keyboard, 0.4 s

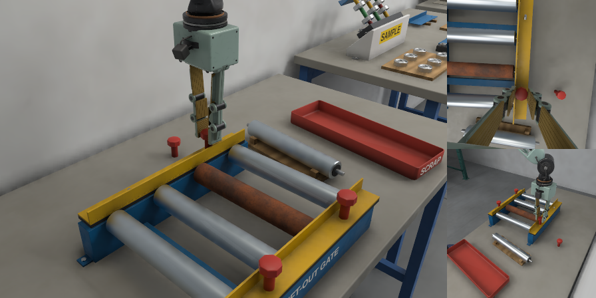R -38 461 867, 0 100 0, -67 0 74, 33. Base. Camera 611, 0 51 86, 100 1 0

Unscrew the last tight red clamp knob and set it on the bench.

> q36 x33
